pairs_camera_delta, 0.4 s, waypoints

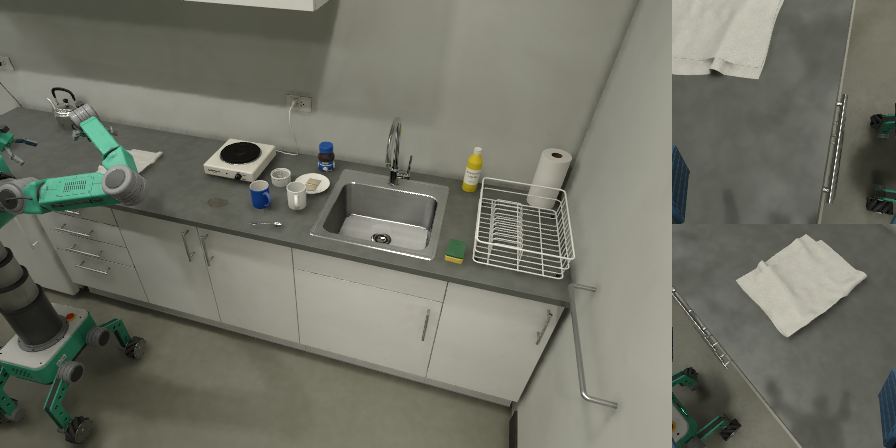R -904 -333 1679, -34 8 94, 92 -20 35, 116. L -1295 -296 1891, 74 45 51, 7 69 -72, 116. Base. Camera 1997, 0 -77 -64

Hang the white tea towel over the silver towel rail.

R: position x=+4 y=+2 z=-1 rotation rx=+0.1 ry=-0.1 rz=+0.1 | L: position x=+3 y=+0 z=-1 rotation rx=+0.2 ry=-0.2 rz=+0.1 | base forward=-8 left=-112 turn_left=-0.1
